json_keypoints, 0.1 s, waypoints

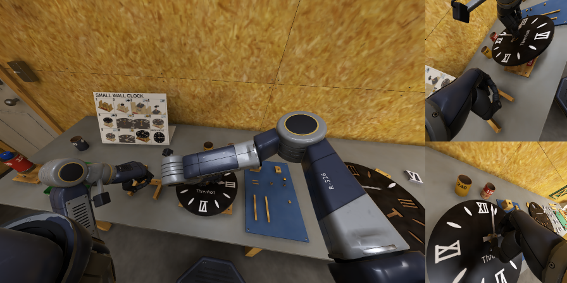R 402 75 125, 2 -1 -100, 78 -62 2, 7, tips 18 31 106, 18 63 108, 6 43 74, -10 40 66, -21 39 59. L 331 303 144, 0 0 -100, -82 57 0, 0, tips 17 -40 105, 19 -51 108, 7 -44 68, -10 -41 60, -22 -40 55. Base. Camera 114 13 633, 70 10 -70, 15 -99 0
{"right": {"points": [399.5, 76.6, 244.8, 391.0, 83.8, 124.6, 412.6, 66.8, 125.2], "thumb": [17.9, 30.9, 106.5], "index": [17.6, 63.4, 108.0], "middle": [6.5, 43.2, 73.9], "ring": [-10.0, 40.2, 65.8], "little": [-21.3, 38.5, 59.1]}, "left": {"points": [330.8, 303.6, 263.7, 322.8, 308.8, 143.7, 339.3, 297.4, 143.7], "thumb": [17.2, -39.6, 105.5], "index": [19.4, -51.3, 107.5], "middle": [6.7, -43.7, 67.7], "ring": [-9.8, -41.1, 60.4], "little": [-21.8, -39.8, 54.7]}, "base": [0.0, 0.0, 0.000]}

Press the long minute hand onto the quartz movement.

{"right": {"points": [398.9, 77.7, 244.3, 391.3, 85.9, 124.0, 410.4, 66.1, 124.6], "thumb": [17.8, 29.9, 106.7], "index": [17.3, 63.2, 107.9], "middle": [6.4, 43.5, 73.7], "ring": [-10.2, 40.4, 65.2], "little": [-21.0, 38.6, 59.2]}, "left": {"points": [331.2, 303.3, 263.7, 322.6, 308.8, 143.7, 339.5, 297.2, 143.7], "thumb": [17.4, -41.0, 105.1], "index": [20.1, -49.4, 106.5], "middle": [6.7, -43.8, 67.2], "ring": [-9.9, -41.0, 60.5], "little": [-21.2, -40.2, 54.2]}, "base": [0.2, 0.4, -0.001]}
